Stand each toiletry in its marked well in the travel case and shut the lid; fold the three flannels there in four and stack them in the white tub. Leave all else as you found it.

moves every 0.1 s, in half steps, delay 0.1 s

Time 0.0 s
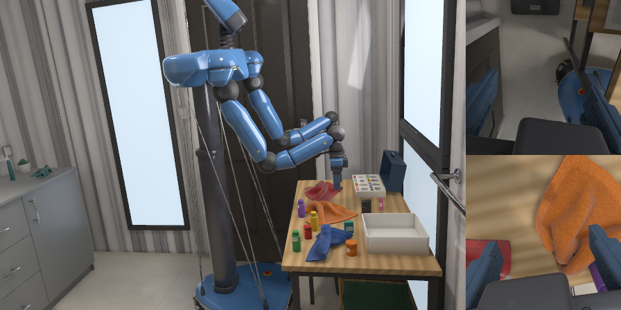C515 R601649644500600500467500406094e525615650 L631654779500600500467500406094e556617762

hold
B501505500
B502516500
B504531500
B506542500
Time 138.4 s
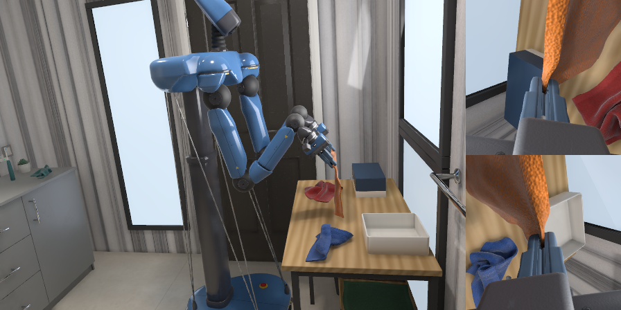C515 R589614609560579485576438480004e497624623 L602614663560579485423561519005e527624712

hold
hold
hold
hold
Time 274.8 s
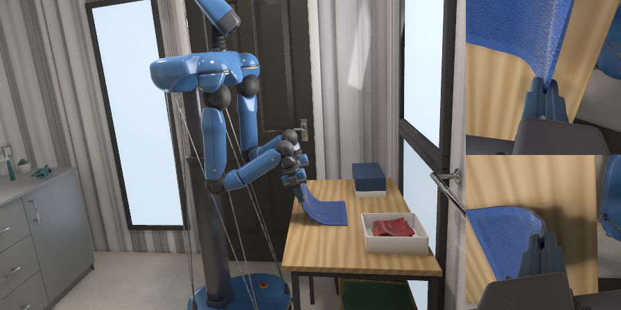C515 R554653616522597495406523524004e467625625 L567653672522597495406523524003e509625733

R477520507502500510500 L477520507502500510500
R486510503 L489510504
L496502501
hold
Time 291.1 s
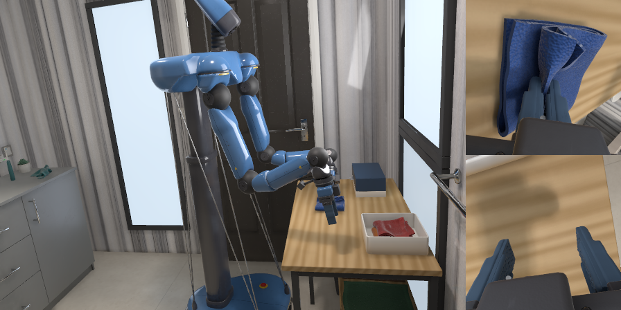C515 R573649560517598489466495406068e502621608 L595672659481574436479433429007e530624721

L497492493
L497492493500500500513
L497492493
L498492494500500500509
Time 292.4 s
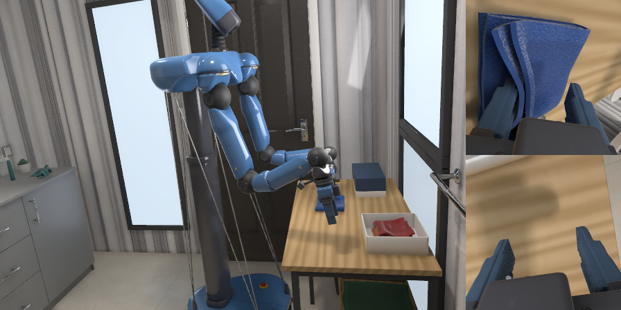C515 R573649560517598489466495406068e502621608 L594668656481575436479433428052e530624720

L504494522
L505490526
L507486530
L506482534
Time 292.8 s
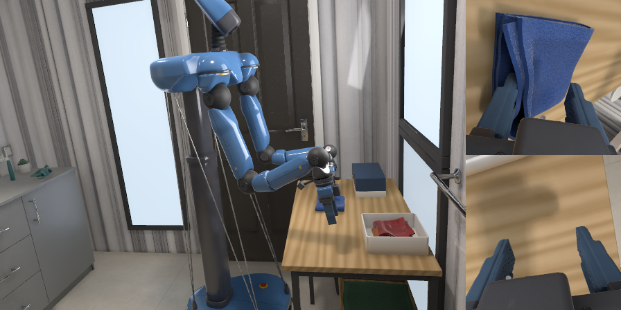C515 R573649560517598489466495406068e502621608 L595667660481574436479433428052e530625721

L506480538503502497500
L502484544509508490500
L495490549513512484497
L492494552516514481500
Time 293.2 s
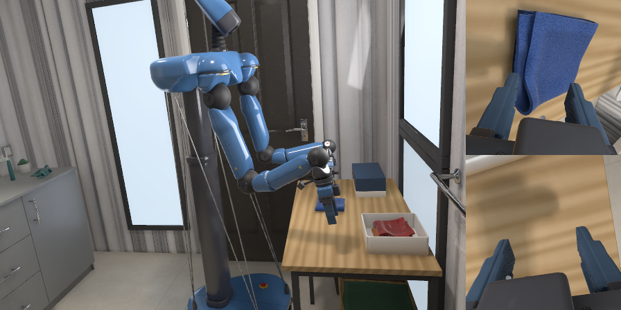C515 R573649560517598489466495406068e502621608 L596663669482577439475436427052e529625723

L490496553518516480500
L490496553519516478500
L492496552519516478500
L490494553520516480500
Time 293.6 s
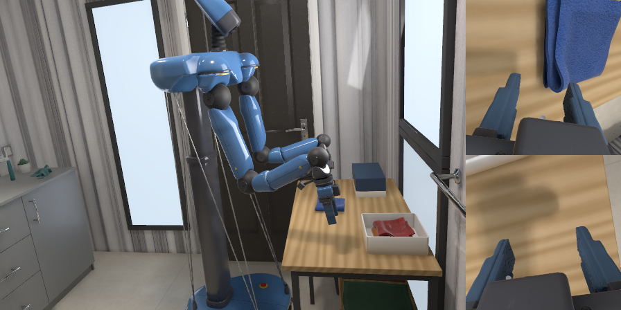C515 R573649560517598489466495406068e502621608 L595662681489587451457452424049e524625724

L492494552519516478500
L492496552519516478497
L493494550518516480500
L494494541513512484500
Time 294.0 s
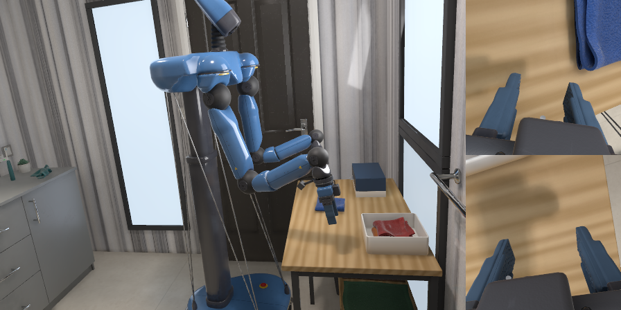C515 R573649560517598489466495406068e502621608 L593661693500594465441472424049e517626726

L495498527511508489500
L499500513
hold
L500500500500500500500
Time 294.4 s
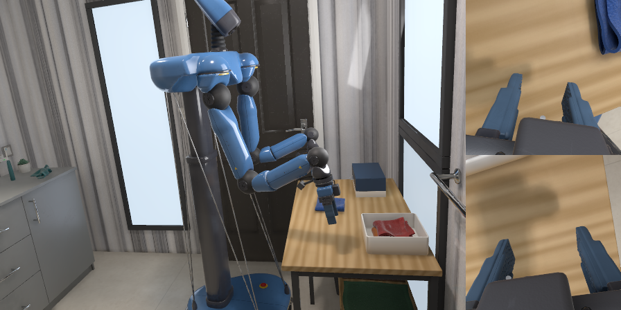C515 R573649560517598489466495406068e502621608 L592660699506596473434483427046e513626726

hold
hold
hold
R502502516499498498500
R506506538501498497500
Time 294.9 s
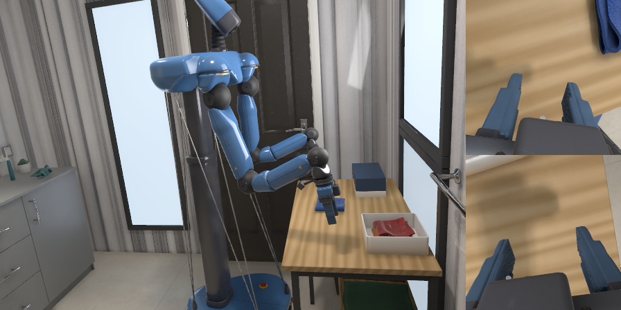C515 R573649560517598488466495406068e502621608 L592660699506596473434483427046e513626726

R510510562504498499500
R516514582504498499497
R516516590504498499500
R515518592504496499496
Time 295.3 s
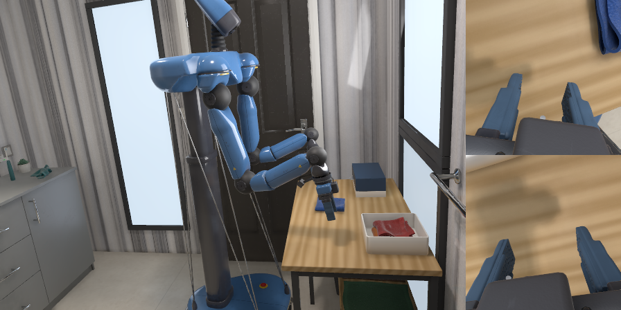C515 R576652576518598491468497405068e499623613 L592660699506596473434483427046e513626726

R517516592506496498500
R517516592506498498500
R517516592508498499500
R516516594511498502500
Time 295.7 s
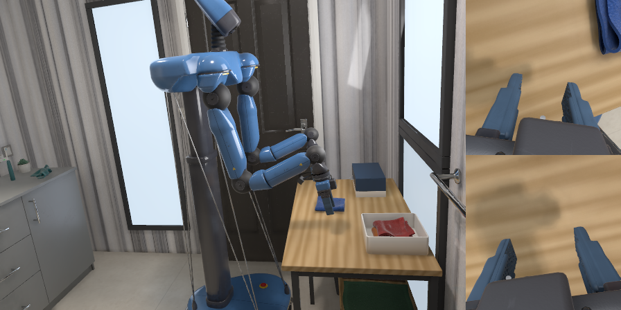C515 R580656596520598494469500405064e496624619 L592660699506596473434483427046e513626726

R518516594515498507500
R518516594516498509500
R520514593516500509500
R520514595518500508500
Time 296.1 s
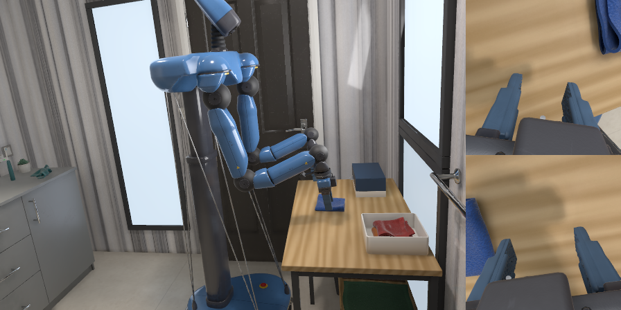C515 R584659617514599505470509405064e498624622 L592660699506596473434483427046e513626726

R518514594518500508500
R516516588516500509500
R515522569514500508500
R512530549510498505500
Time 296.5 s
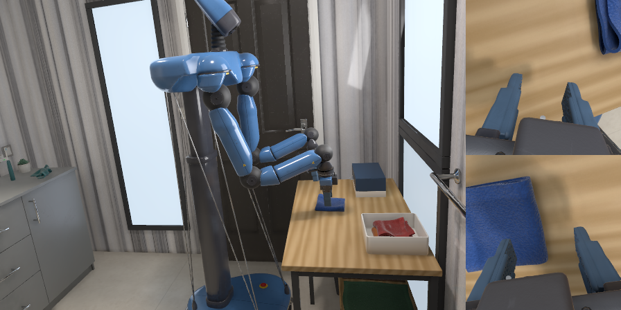C515 R588663637508598517469518407064e504622625 L592660699506596473434483427046e513626726

R506528528
R502522510
hold
R500502500
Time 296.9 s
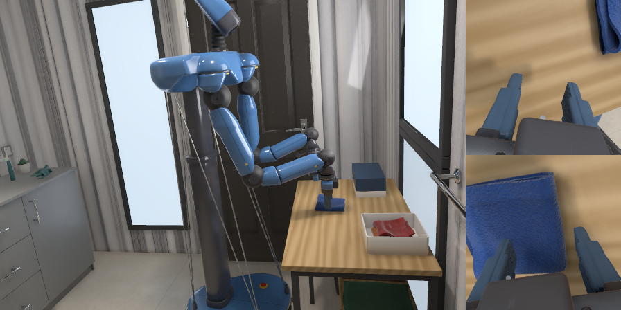C515 R589669643506598520469521407064e506621626 L592660699506596473434483427046e513626726

hold
hold
R500506500
R500512500
R499518498
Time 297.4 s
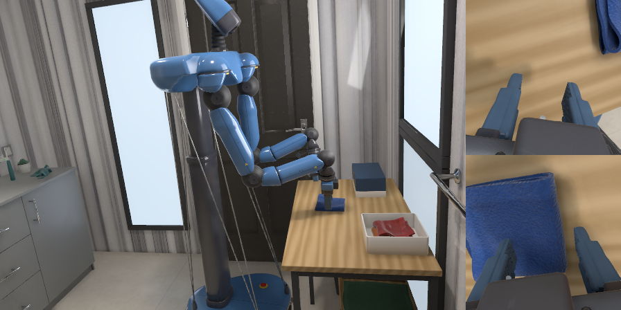C515 R589670643506598520469521407064e506622626 L592660699506596473434483427046e513626726

R499520498
R500518500
R498516501
R498510501
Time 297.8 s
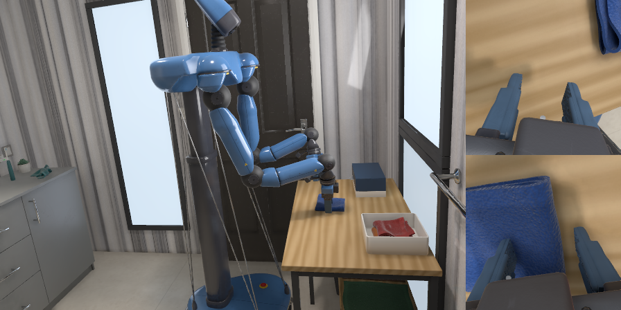C515 R589674643506598520470521407064e506622626 L592660699506596473434483427046e513626726

R500506500
hold
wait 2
R501500502500500500494
R502500506502500499500
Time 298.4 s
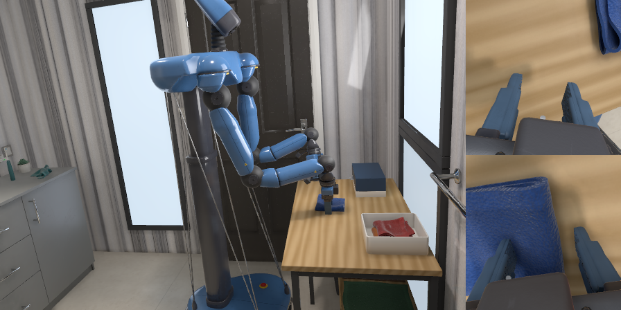C515 R589675643506598520470521407064e506622626 L592660699506596473434483427046e513626726

R502500506504500499493
R502498506
R502498506502500499500
R502500506504500499493
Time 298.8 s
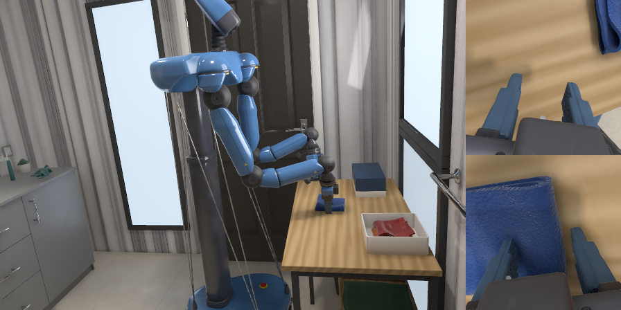C515 R590675644507597522470523407057e506622626 L592660699506596473434483427046e513626726

R500500506
R500500506504500499493
R502498506
R501498504502500499493
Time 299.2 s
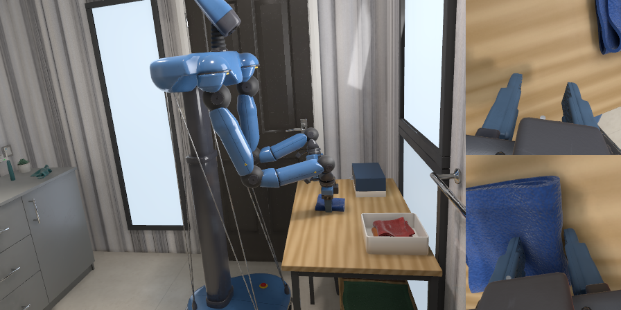C515 R590675645508597524470526408043e506622626 L592660699506596473434483427046e513626726

R502498506504500499500
R502500506504500499493
R502500506
R500498506502500499493
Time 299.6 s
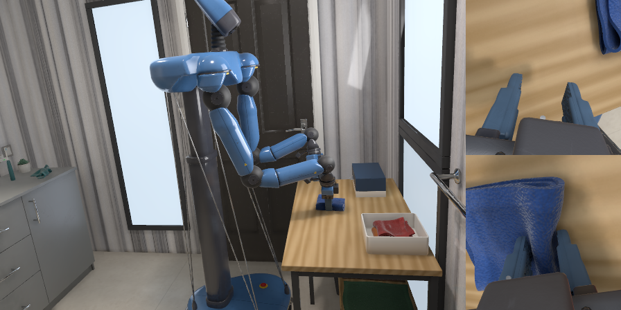C515 R590675646509596527470528409030e505622626 L592660699506596473434483427046e513626726

R501498508
R502498506502500499493
R501498504
R501500502500500500493
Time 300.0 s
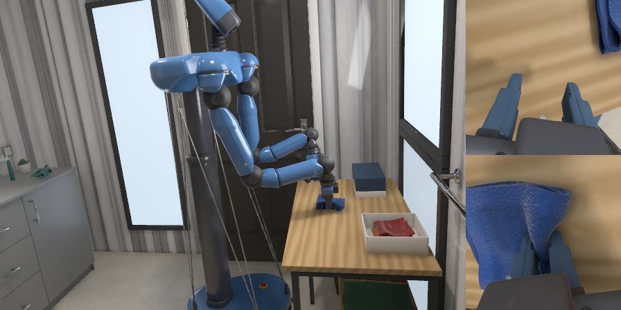C515 R591674648509596528470529409017e506622626 L592660699506596473434483427046e513626726

hold
R500500500500500500495
hold
hold
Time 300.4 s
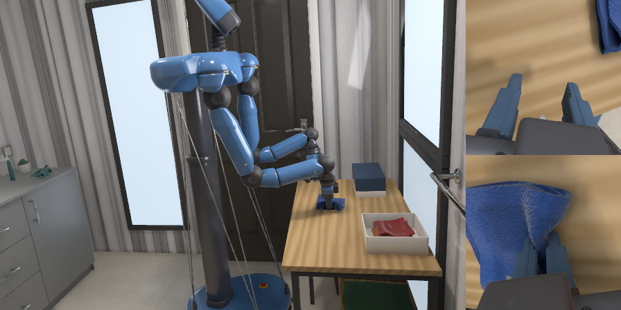C515 R591674648509596528470529409012e506622626 L592660699506596473434483427046e513626726

R500492500504502499500
R502484499507502497496
R504472500514502497500
R506460500519504495500
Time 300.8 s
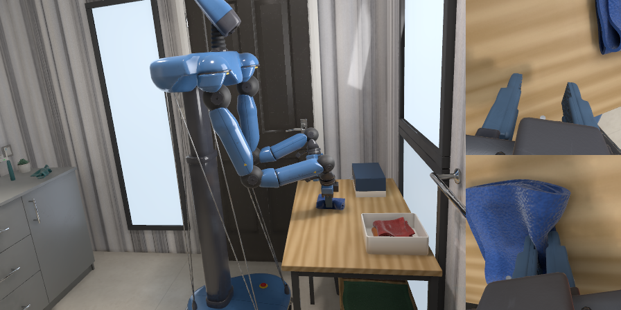C515 R591672648511594532470534411012e505622626 L592660699506596473434483427046e513626726

R509450497522512492500
R511444494522520490500
R514444491520524490500
R519446487518528491500
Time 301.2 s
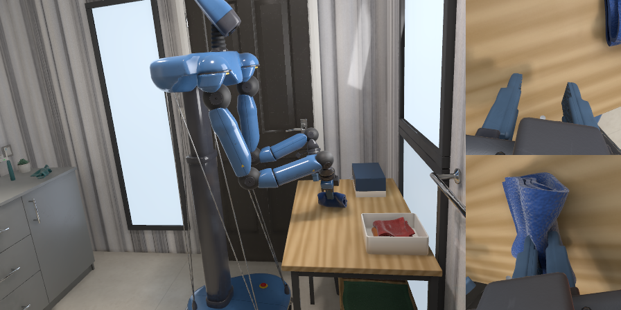C515 R593661647521587544464549421011e503623624 L592660699506596473434483427046e513626726

R523454483514530493500
R530462476509532495500
R534466470505534496500
R536468470505534496500
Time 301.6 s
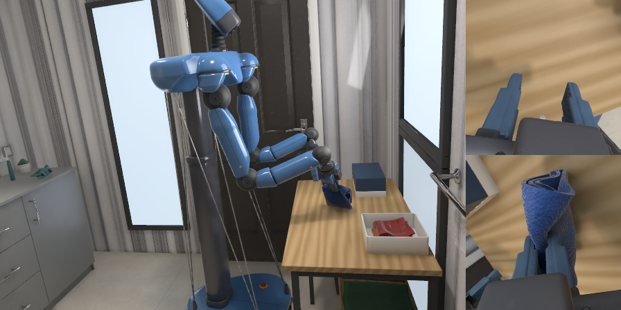C515 R599651642536582545449557435011e501623622 L592660699506596473434483427046e513626726

R534470470505534496500
R533470468503534497500
R535470468503534497500
R536472465503536497500
